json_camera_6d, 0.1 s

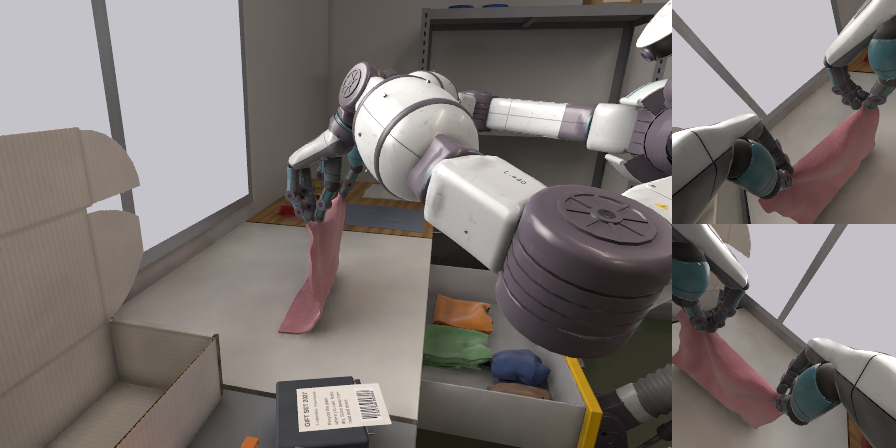R 11 -81 1014, -2 95 31, -100 -3 2, 0, tips 23 52 151, 29 73 155, 6 68 153. L -40 -24 832, -1 95 31, 90 14 -40, 0, tips 22 -51 153, 30 -62 154, 6 -65 155. Base. Camera 1273, 1 -95 -31
{"right": {"position": [0.011, -0.081, 1.014], "rotation": [-0.031, 0.310, -0.950, -0.999, -0.029, 0.023], "gripper": 0.000, "thumb": [0.023, 0.052, 0.151], "index": [0.029, 0.073, 0.155], "middle": [0.006, 0.068, 0.153]}, "left": {"position": [-0.040, -0.024, 0.832], "rotation": [0.429, -0.275, 0.860, 0.903, 0.144, -0.405], "gripper": 0.000, "thumb": [0.022, -0.051, 0.153], "index": [0.030, -0.062, 0.154], "middle": [0.006, -0.065, 0.155]}, "base": [0.000, 0.000, 0.000]}

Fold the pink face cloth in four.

{"right": {"position": [0.031, -0.063, 1.017], "rotation": [-0.031, 0.310, -0.950, -0.999, -0.024, 0.024], "gripper": 0.000, "thumb": [0.025, 0.072, 0.143], "index": [0.030, 0.055, 0.148], "middle": [0.006, 0.062, 0.150]}, "left": {"position": [-0.021, -0.006, 0.835], "rotation": [0.429, -0.275, 0.860, 0.903, 0.140, -0.406], "gripper": 0.000, "thumb": [0.025, -0.076, 0.142], "index": [0.029, -0.047, 0.147], "middle": [0.007, -0.054, 0.149]}, "base": [0.000, 0.000, 0.000]}
